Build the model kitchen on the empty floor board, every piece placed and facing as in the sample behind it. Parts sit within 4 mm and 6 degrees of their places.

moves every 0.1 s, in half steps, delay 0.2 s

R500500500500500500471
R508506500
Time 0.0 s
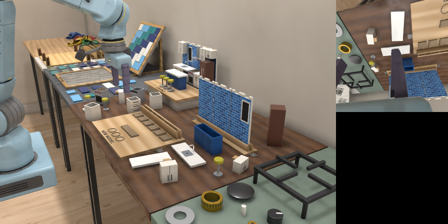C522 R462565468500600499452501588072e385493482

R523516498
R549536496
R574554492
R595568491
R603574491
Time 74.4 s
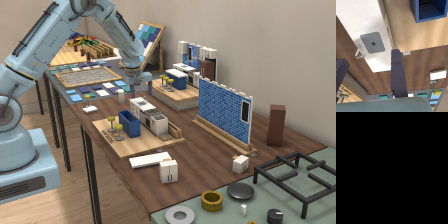C522 R464605561501600501412501452070e432505504

R418518537500496500500
R408538547500494500500
R398548553498492501500
R393552558498492501500
R393550558500492500500
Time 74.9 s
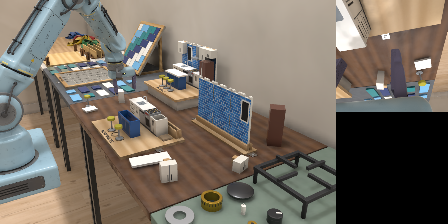C522 R444605569501600501414501450071e423502510

R393550558500492500500
R395550556500492500500
R404546554500492500500
R416540545500494500500
R448534528
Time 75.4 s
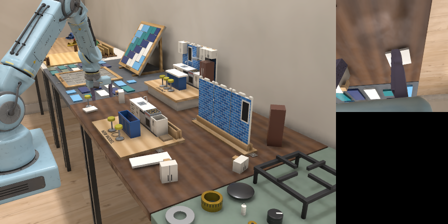C522 R415619585500600500418500443071e412510528

R474530514500498500500
R491518504
hold
hold
hold
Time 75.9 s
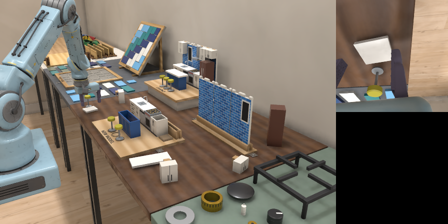C522 R402627592500600500420500440071e406516537

R496516509
R492532516
R492544515
R494542509
R499528506
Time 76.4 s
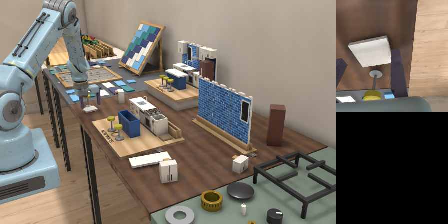C522 R401633595500600500420500440071e405521541

R502508507500500500482
hold
hold
hold
R500500500500500500493
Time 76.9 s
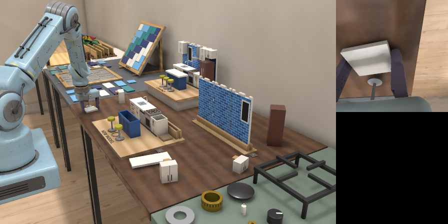C522 R401636596500600500420500441058e405524543

hold
R502498499
R505490495
R513478489
R536468470500502500500
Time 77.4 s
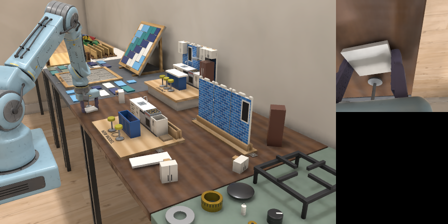C522 R401636595500600500420500441057e406524543

R562460450500504500500
R581454434500504500500
R588448427500504500500
R593446424500504500500
R598446422500504500500
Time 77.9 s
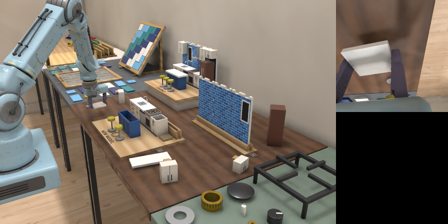C522 R418624581500600500418500443057e415512528

R598448422500504500500
R596452421500504500500
R596466421500506502500
R598480422
R605492417500504500500
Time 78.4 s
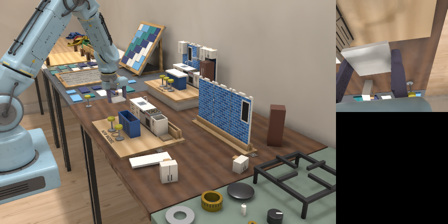C522 R442612562500600501416500446057e423503510

R606500415500506498500
R603502417500506500500
R601502418500504500500
R596502423500504500500
R580504436
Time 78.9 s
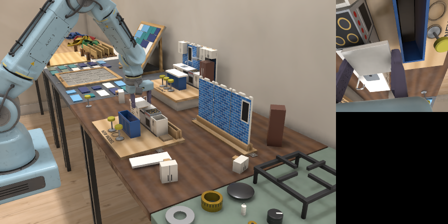C522 R469611539499600500413500450057e435502494

R550514459498502500500
R526520478
R510516494
hold
hold
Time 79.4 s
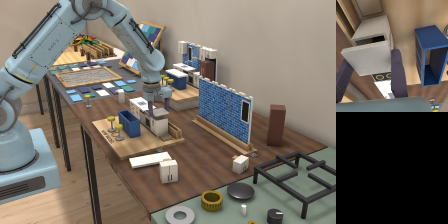C522 R485614527500600500412499452057e443506485

hold
R498506501500502498500
R496512501
R496516499499500498500
R500514500
R500512500
